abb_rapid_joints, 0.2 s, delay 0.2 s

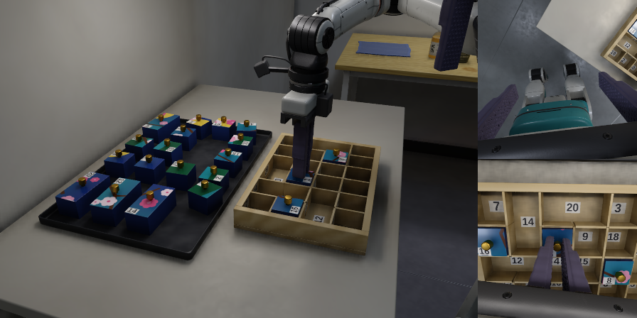R joints 63 103 -69 130 91 -82 78, 281 -426 65, 0 0 -100, -76 -65 0, 13. L joints 137 4 -88 84 -43 98 -95, 301 -53 362, 0 0 -100, 0 -100 0, 128. Torso joints 362. Base. Camera 670 203 484, -33 -81 -48, -92 38 -1
T_ROB_R: MoveAbsJ [62.7,102.7,-69.1,129.7,90.7,-81.8,77.6], vmax, fine, tool0;
T_ROB_R: g_MoveTo 12.6;
T_ROB_L: MoveAbsJ [137.1,3.5,-88.2,84.2,-43.3,98.0,-94.9], vmax, fine, tool0;
T_ROB_L: g_MoveTo 128.0;
Set_torso [362.1];
Set_base [0.0,0.0,0.0];

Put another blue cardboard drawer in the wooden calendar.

T_ROB_R: g_MoveTo 36.0;
Set_base [-0.3,0.0,0.0];
